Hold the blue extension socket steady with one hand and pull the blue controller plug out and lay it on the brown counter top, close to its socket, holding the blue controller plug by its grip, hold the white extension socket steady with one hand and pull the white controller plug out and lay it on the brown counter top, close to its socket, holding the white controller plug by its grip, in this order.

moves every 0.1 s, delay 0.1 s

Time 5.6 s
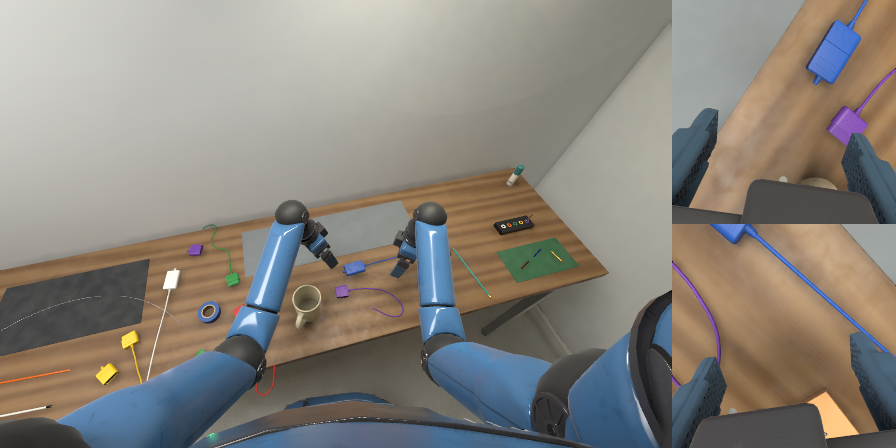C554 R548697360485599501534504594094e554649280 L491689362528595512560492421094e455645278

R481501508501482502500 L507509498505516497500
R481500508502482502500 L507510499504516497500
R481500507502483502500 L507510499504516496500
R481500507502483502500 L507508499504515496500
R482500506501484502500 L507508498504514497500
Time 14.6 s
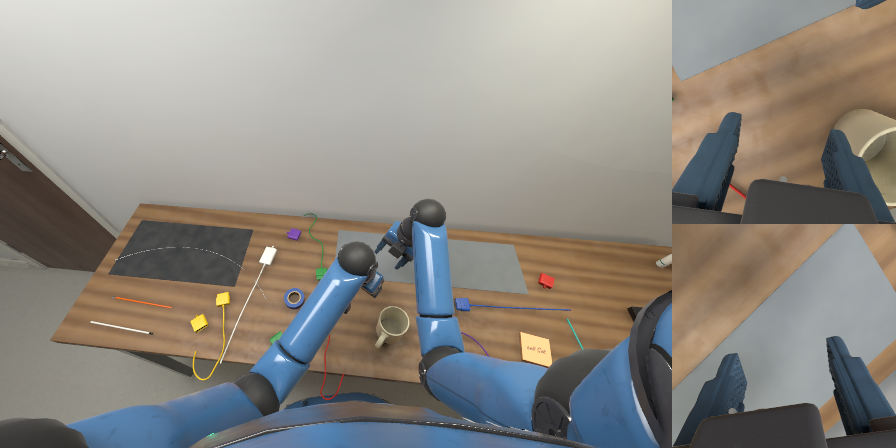C554 R537685356476597508422476558062e555651272 L520685335517597520577500437062e466649262

B519535575
L500499498 B518534571
B517532566
B515528560
B513524552
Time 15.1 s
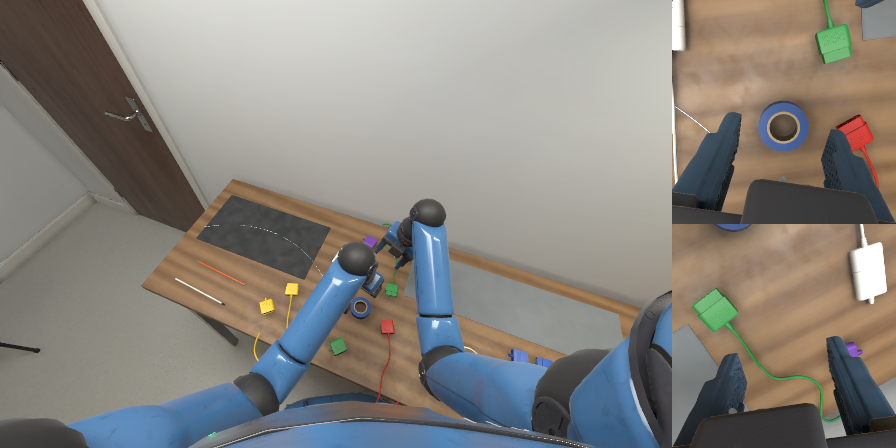C554 R538685356477597508422476558062e555651272 L520685334517597520577499437062e466649262

B511519542
B509514532
B506510522
B503505511
hold
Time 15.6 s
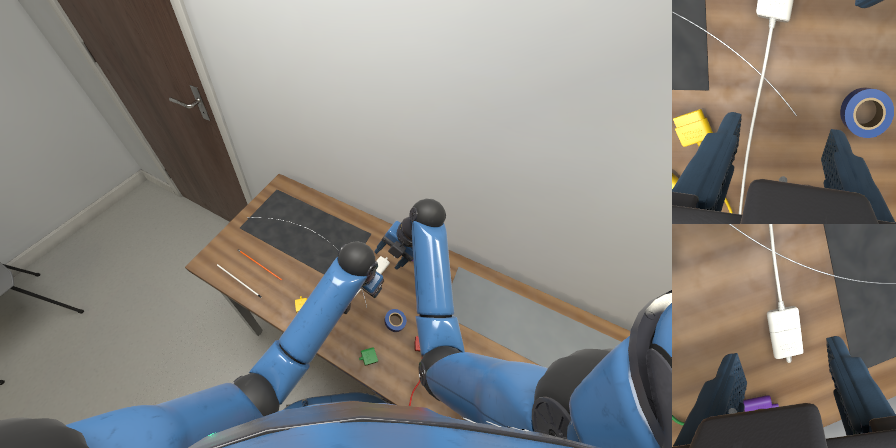C554 R538685356477597508422477558062e553651274 L521685334517597520577499437062e464649262

hold
hold
hold
hold
R500502503498500500500 L501502504
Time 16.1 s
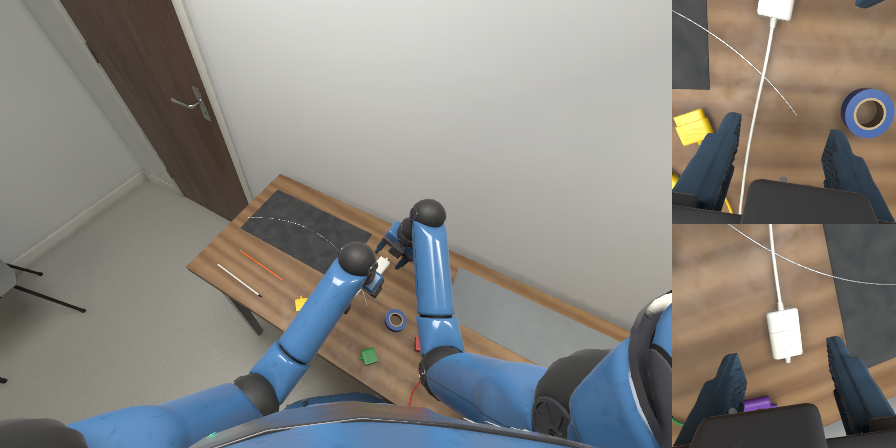C554 R538685356476597508422476558062e552651275 L520685335517597520577500437062e463649262

R502505507495500500500 L504505509
R505510514492500500500 L508511518
R508516521489501500500 L512515527
R508517523486501500500 L512517530500501500500
R507516522486501499500 L511516528
